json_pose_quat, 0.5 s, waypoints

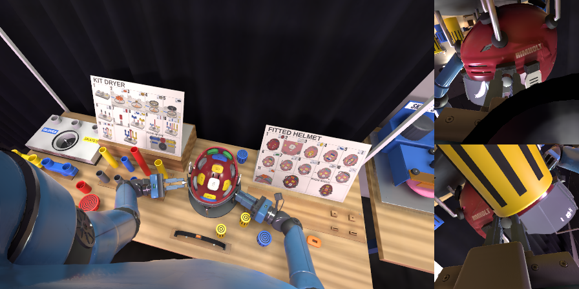R 427 4 130, 35 93 -6, -83 34 45, 17. L 419 254 138, 40 -92 -5, 85 34 40, 16. Base. Head 14 56. Camera 100 18 970, 54 14 -83, 25 -97 0
{"right": {"position": [0.427, 0.004, 0.130], "rotation": [0.460, -0.266, 0.677, 0.510], "gripper": 0.017}, "left": {"position": [0.419, 0.254, 0.138], "rotation": [0.640, 0.514, 0.512, -0.253], "gripper": 0.016}, "base": [0.000, 0.000, 0.000], "head": [0.250, 0.976]}

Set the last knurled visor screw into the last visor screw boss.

{"right": {"position": [0.426, 0.004, 0.130], "rotation": [0.463, -0.266, 0.678, 0.505], "gripper": 0.000}, "left": {"position": [0.413, 0.266, 0.139], "rotation": [0.637, 0.517, 0.512, -0.254], "gripper": 0.000}, "base": [0.000, 0.000, 0.001], "head": [0.249, 0.976]}
